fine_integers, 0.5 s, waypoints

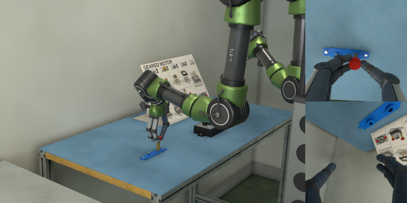R 411 -499 263, 56 -47 -68, 60 80 -7, 89, tips 0 -54 145, 12 53 147, -12 53 147. L 445 130 62, -1 0 -100, 2 -100 0, 16, tips 0 17 145, 12 -17 147, -12 -16 147. Base. Camera -541 1368 646, 61 -74 -27, -77 -64 1
41058,-49868,26263,7067,22436,-3990,8950,0,-5373,14545,1152,5256,14669,-1151,5316,14688,44469,13014,6173,31377,362,-82,1614,0,1654,14493,1152,-1708,14672,-1151,-1633,14672,0,0,0

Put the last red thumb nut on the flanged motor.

41044,-49875,26268,7071,22437,-3983,8988,0,-5384,14534,1152,5260,14658,-1151,5350,14676,44452,13012,8819,31375,357,-83,127,0,754,14193,1152,-914,14376,-1151,-836,14374,4,5,-2
